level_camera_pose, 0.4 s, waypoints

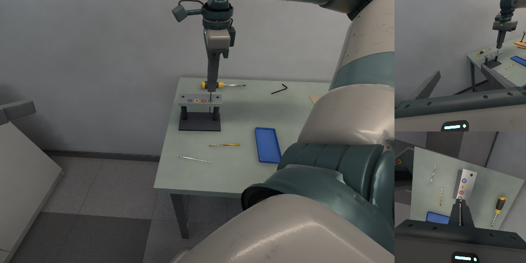R 43 319 460, 0 100 0, -5 0 100, 5. L -363 210 265, 34 37 87, 93 1 -37, 128. Camera 1285, 0 75 66, 100 0 0
R511580365500600500495500600005 L409552316534537587593501463128

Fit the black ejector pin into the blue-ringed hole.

R509564365500600500495500600000
